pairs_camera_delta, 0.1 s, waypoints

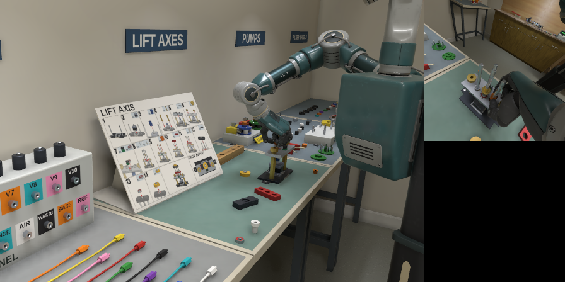R 214 14 1415, 1 81 58, 98 11 -17, 4, tips 18 32 107, 19 59 108, 7 44 67, -10 41 60, -21 40 55. Base. Camera 504, 5 -96 -27

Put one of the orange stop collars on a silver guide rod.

position x=+0 y=+9 z=+3 rotation rx=-0.1 ry=-0.1 rz=+0.1 grip=-3 thumb thumb_x=+0 thumb_y=+1 thumb_z=-1 index index_x=+0 index_y=-5 index_z=-2 middle middle_x=+0 middle_y=+0 middle_z=+0 ring ring_x=-1 ring_y=+0 ring_z=-1 little little_x=+0 little_y=+0 little_z=+0 | base forward=+0 left=-1 turn_left=+0.0
